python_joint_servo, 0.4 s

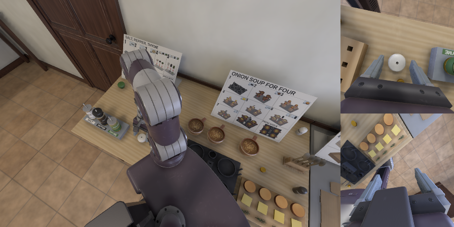R joints 38 -12 15 131 -1 45 -38, 239 -332 1174, 0 -1 -100, 0 -100 1, 94. L joints 81 16 71 90 -48 27 -6, 18 396 908, -37 -20 -91, -47 88 0, 71. Torso joints 829. Base. Head 55 60. Camera -22 55 1688, 29 41 -87, 82 -57 0
right.servo_j([0.670, -0.204, 0.267, 2.295, -0.009, 0.777, -0.664])
right.gripper.move(0.094)
left.servo_j([1.408, 0.281, 1.232, 1.572, -0.836, 0.470, -0.097])
left.gripper.move(0.071)
torso.move(0.829)
base.move(0.000, 0.000, 0.000)
head.move(0.961, 1.047)

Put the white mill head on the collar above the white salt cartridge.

right.servo_j([0.670, -0.204, 0.267, 2.295, -0.010, 0.777, -0.663])
left.servo_j([1.407, 0.353, 1.281, 1.479, -0.882, 0.446, -0.044])
base.move(0.000, 0.000, -0.001)
head.move(0.959, 1.046)
